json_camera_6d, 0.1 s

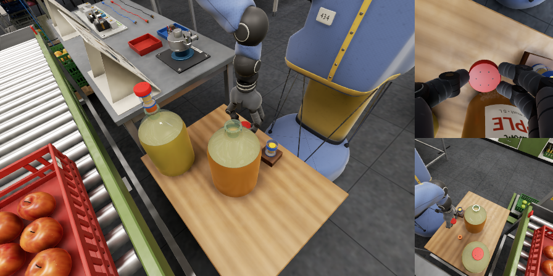R 146 -55 773, 12 61 78, 83 37 -42, 39, tips 0 -32 176, 15 29 178, -15 30 178. Camera 708, -12 -61 -78
{"arm": {"position": [0.146, -0.055, 0.773], "rotation": [0.550, -0.696, 0.462, 0.826, 0.372, -0.423], "gripper": 0.039, "thumb": [0.000, -0.032, 0.176], "index": [0.015, 0.029, 0.178], "middle": [-0.015, 0.030, 0.178]}}

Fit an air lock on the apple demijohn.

{"arm": {"position": [0.176, -0.047, 0.730], "rotation": [0.513, -0.712, 0.480, 0.849, 0.341, -0.404], "gripper": 0.024, "thumb": [0.000, -0.006, 0.166], "index": [0.015, 0.009, 0.172], "middle": [-0.015, 0.009, 0.172]}}
